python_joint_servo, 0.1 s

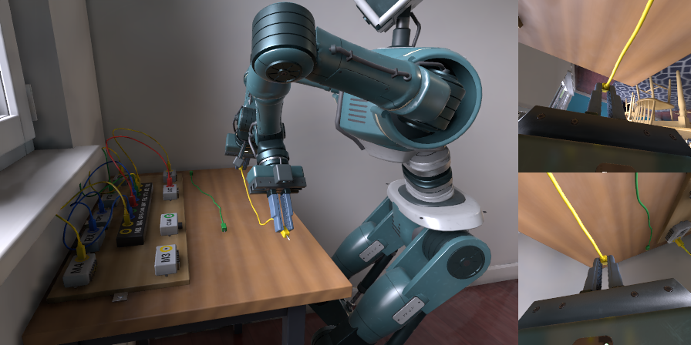R joints 103 15 -118 107 84 -102 -4, 415 -155 854, 17 -62 -76, 98 10 14, 11. L joints 111 28 -130 125 98 -94 22, 304 241 847, -15 62 -77, -93 -36 -11, 11. Torso joints 313. Base. Camera 342 861 1155, 2 -95 -30, -100 -2 0
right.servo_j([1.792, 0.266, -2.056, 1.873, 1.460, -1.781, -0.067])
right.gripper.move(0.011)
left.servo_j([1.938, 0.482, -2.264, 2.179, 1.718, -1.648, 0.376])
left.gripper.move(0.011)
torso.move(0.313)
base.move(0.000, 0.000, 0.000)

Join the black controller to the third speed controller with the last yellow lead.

right.servo_j([1.825, 0.272, -1.955, 1.802, 1.515, -1.770, -0.031])
right.gripper.move(0.000)
left.servo_j([2.026, 0.584, -2.219, 2.199, 1.735, -1.636, 0.396])
left.gripper.move(0.000)
